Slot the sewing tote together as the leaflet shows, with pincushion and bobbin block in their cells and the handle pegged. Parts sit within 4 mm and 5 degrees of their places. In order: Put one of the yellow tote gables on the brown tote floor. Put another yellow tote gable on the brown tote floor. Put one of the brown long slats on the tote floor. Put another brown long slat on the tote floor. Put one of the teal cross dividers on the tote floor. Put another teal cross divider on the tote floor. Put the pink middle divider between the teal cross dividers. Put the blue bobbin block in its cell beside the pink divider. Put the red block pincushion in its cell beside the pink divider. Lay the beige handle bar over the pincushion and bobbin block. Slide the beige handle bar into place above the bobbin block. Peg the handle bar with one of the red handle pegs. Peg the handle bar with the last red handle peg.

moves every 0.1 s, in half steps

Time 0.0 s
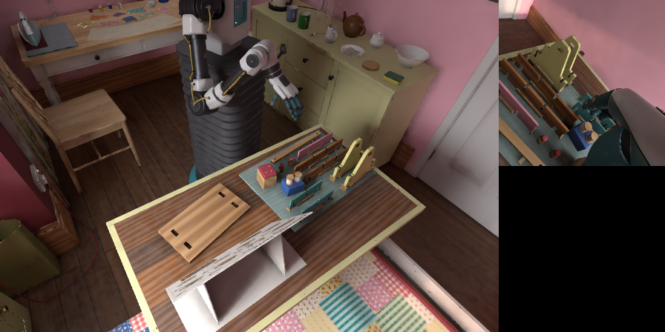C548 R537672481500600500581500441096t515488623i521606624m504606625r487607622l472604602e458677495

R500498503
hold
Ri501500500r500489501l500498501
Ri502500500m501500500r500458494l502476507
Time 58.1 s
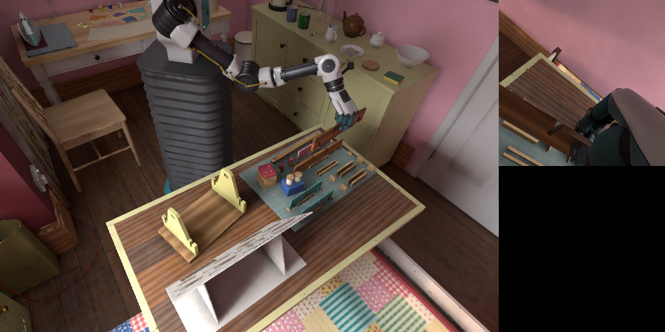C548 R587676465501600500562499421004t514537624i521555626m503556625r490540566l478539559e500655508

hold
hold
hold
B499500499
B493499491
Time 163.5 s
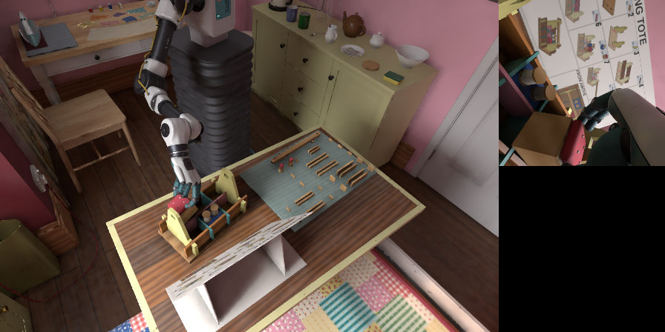C548 R450699394467584458577498436052t517512625i520579626m504579625r490540566l478539560e409662499

R503480503493500504500
R501466504486502508500
R501464504480502514500
R500476506477502516500
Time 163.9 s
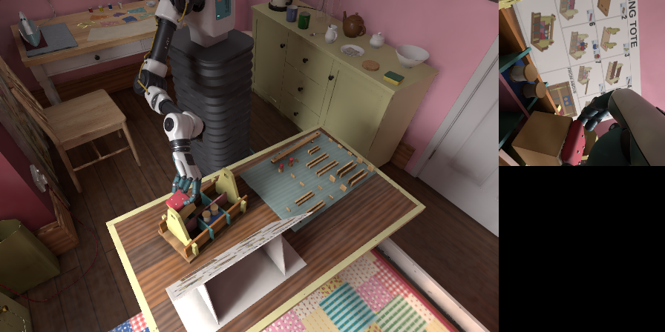C548 R450694394461577450577497436052t517512625i520579626m504579625r490540566l478539560e408662500

R501498504478502515500
R501516504481502512500
R500528503484502509500
R503526503488502508500
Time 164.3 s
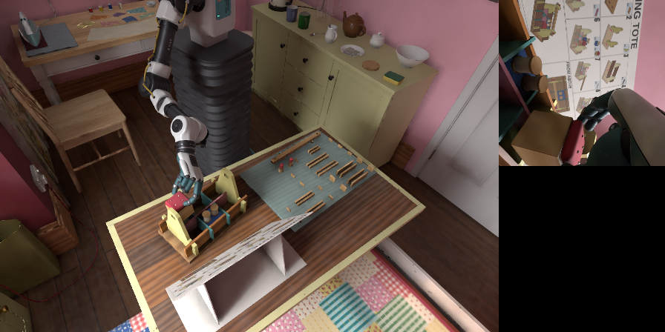C548 R450697394455568442576495435052t517512625i520579626m504579625r490540566l478539560e411667504

R503516503493500504500
hold
hold
hold
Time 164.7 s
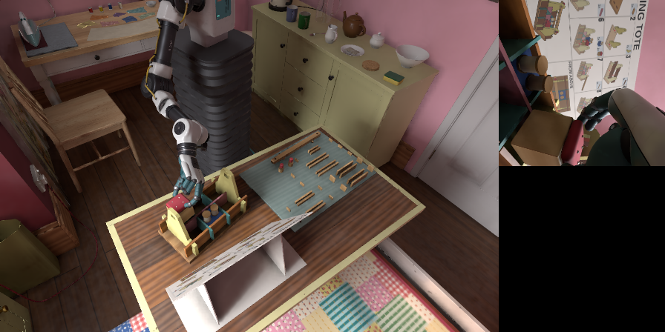C548 R450699394454566440576495436052t517512625i520579626m504579625r490540566l478539560e412669506

R500502503494500505500
R500506503491500508500
R501506504493500507500
hold
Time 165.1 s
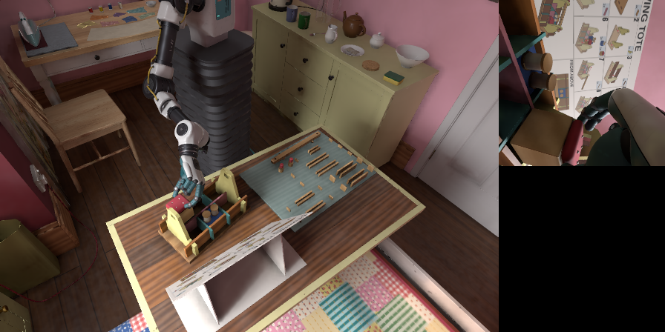C548 R450700394452562438576495436052t517512625i520579626m504579625r490540566l478539560e414670507

R500498503499500501500
hold
hold
hold
R503496503497500503500
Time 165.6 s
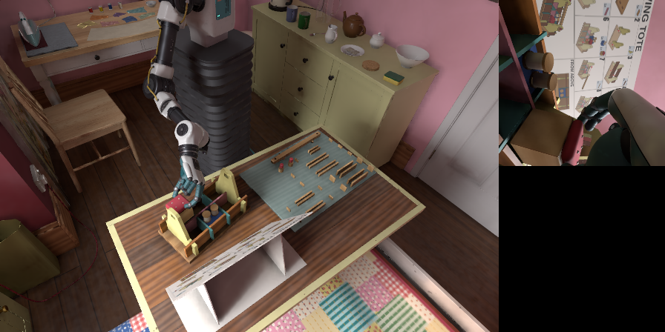C548 R450700394451561438576495436052t517512625i520579626m504579625r490540566l478539560e414670507

R503496503494500505500
hold
R501494501496500501500
hold
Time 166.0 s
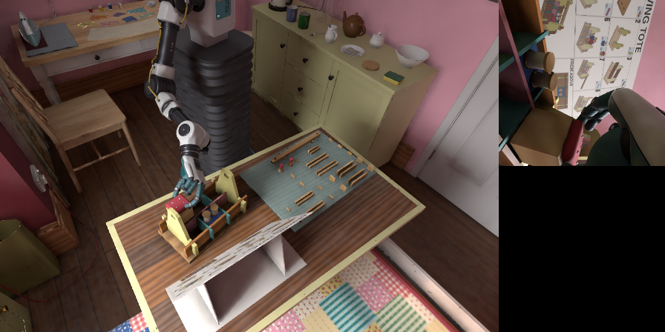C548 R450700394450558436577495436052t517512625i520579626m504579625r490540566l478539560e415671508

R500496503
hold
hold
hold
R500496503497500503500
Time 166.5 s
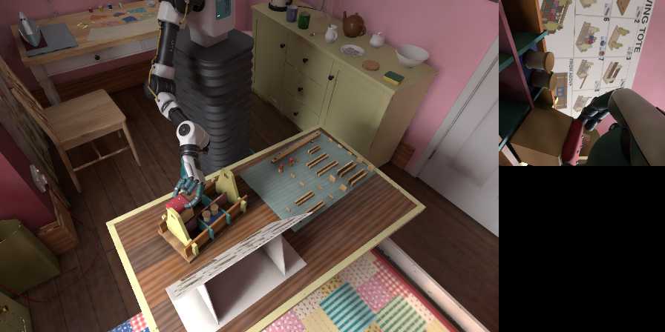C548 R450700394450558436577495436052t517512625i520579626m504579625r490540566l478539560e414671508

R500496503496500504500
R500498503496500504500
hold
hold
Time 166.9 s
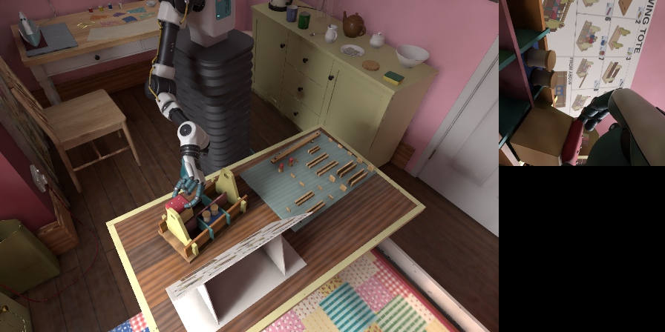C548 R450700394449555434577495436052t517512625i520579626m504579625r490540566l478539560e415671508

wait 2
R500498503499500501500
R500500503497500503500
R500506503
R501508501
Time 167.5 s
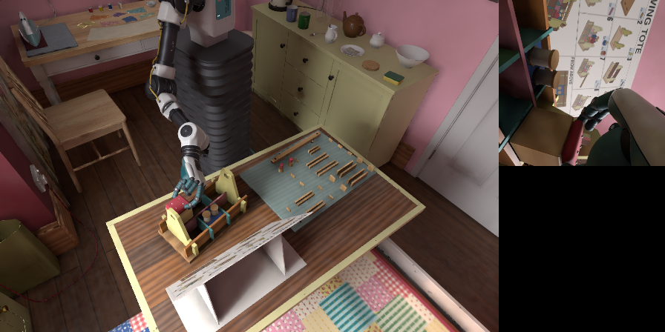C548 R450702394448554434577495436052t517512625i520579626m504579625r490540566l478539560e415672509

R501508501
R501508501
R500506503
R500508503
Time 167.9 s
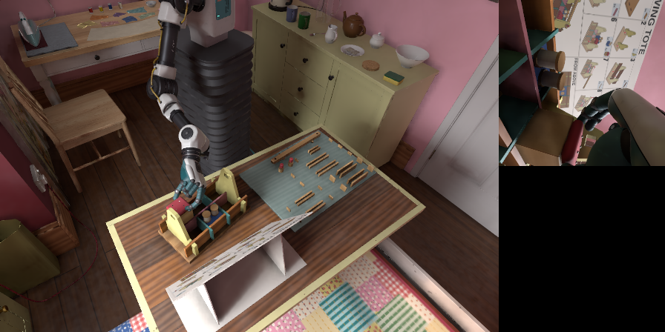C548 R450704394448554434577495436052t517512625i520579626m504579625r490540566l478539560e416672509

R500508503
R500508503
R501506501
R500508503
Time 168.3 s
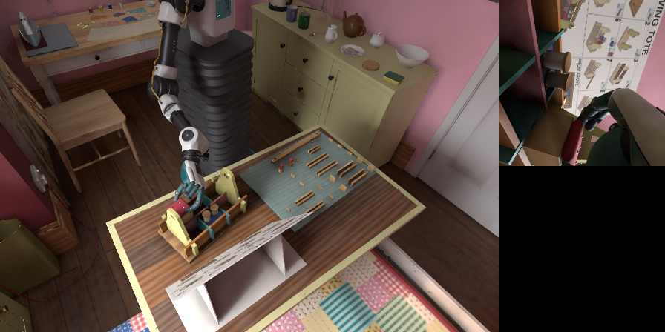C548 R450706394448554434577495436052t517512625i520579626m504579625r490540566l478539560e417673510

R501508504
R501508504
R501508501
R501508501
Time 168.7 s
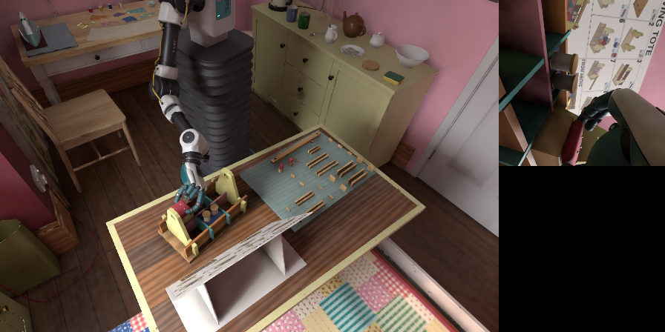C548 R450709394448554434577495436052t517512625i520579626m504579625r490540566l478539560e418673510

R500508503
R500508503
R500508503
R500508503
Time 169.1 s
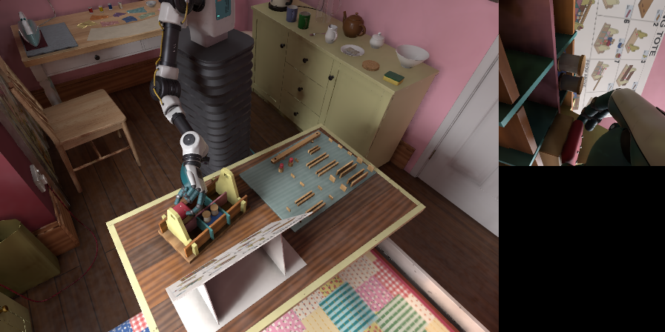C548 R450711394448554434577495436052t517512625i520579626m504579625r490540566l478539560e419673510

R501506501
R501508501
R501508501
R501508504
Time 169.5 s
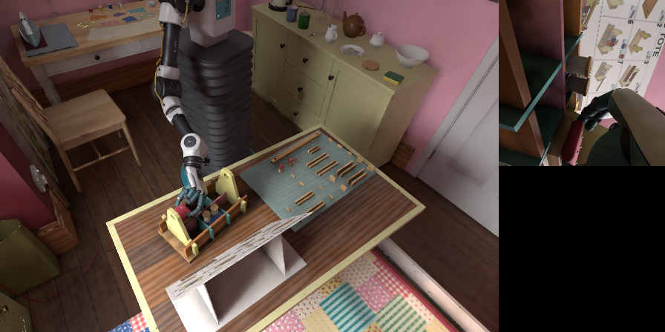C548 R450714394448554434577495436052t517512625i520579626m504579625r490540566l478539560e420674510

R500508503
R500508503
R500506503
R500504503
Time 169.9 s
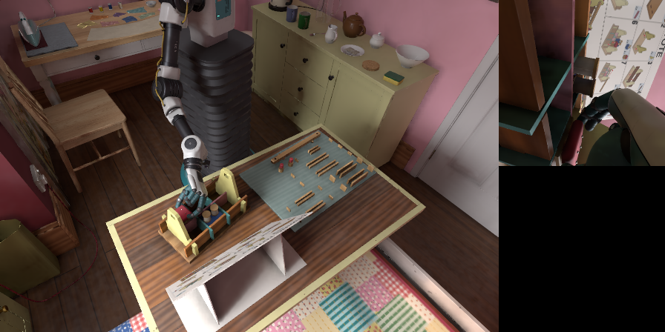C548 R450716394448554434577495436052t517512625i520579626m504579625r490540566l478539560e421674510

R501500501
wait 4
R500496503t500504500i501500500
Rt501500500i501500500
R500494503t500498500i500502500m500502500
R501490501t500495500i499503500m500505500
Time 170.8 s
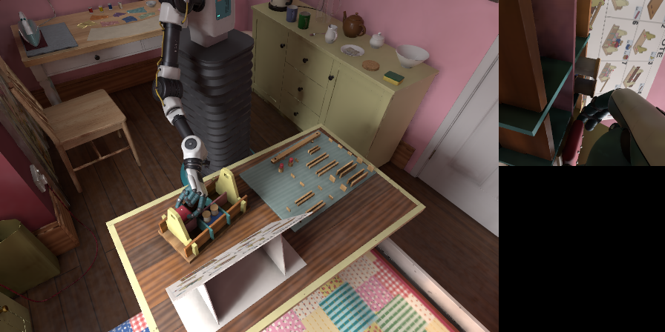C548 R450716394448554434577495436054t517511625i521580626m504579625r490540566l478539560e421674510

R501470501t499491500i500510500m500510500
R501448501t499494500i502509500m501509500
R499426501
R499412501m501502500
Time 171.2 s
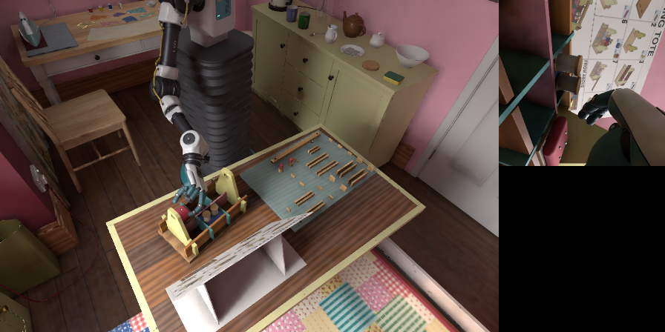C548 R450708394448554434577495436071t516504625i522590626m505589625r490540566l478539560e418673510

R500404503i501500500m501500500
R503406503t499500500m501500500
R501414501
R501428501
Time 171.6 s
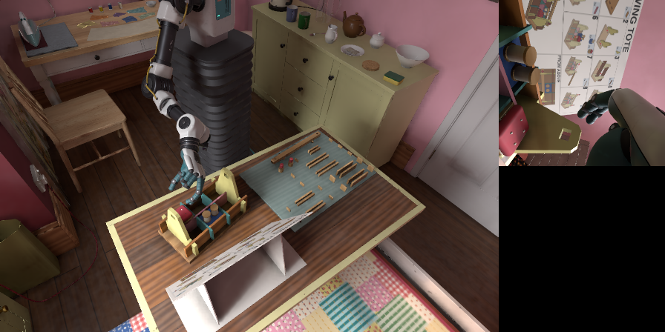C548 R450690394448554434577495436072t515503625i523590626m506590625r490540566l478539560e412669507

R500452503
hold
hold
hold
hold
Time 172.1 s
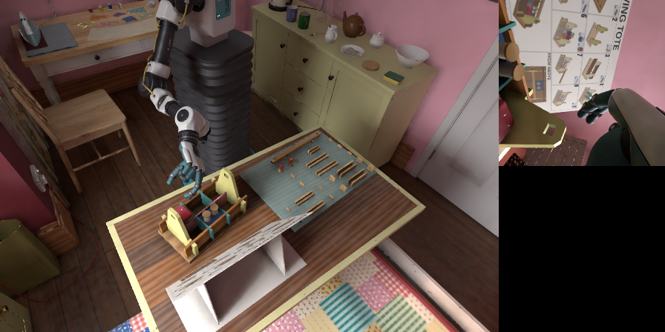C548 R450685394448554434577495436072t515503625i523590626m506590625r490540566l478539560e410667505

R501496501
B499501504
B495503515
B489506531
B484508547
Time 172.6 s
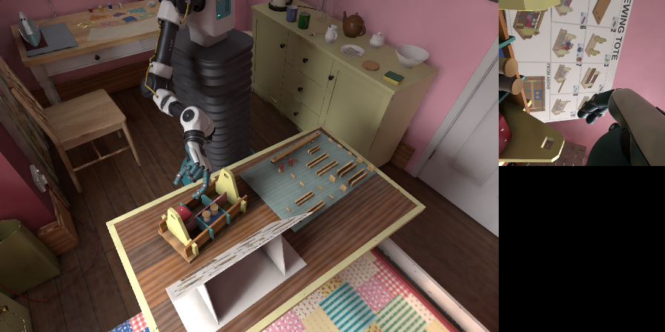C548 R458685395451554432580495440072t515503625i523590626m506590625r490540566l478539560e414667505

B480510559
B477512567
B475513571
B476512570
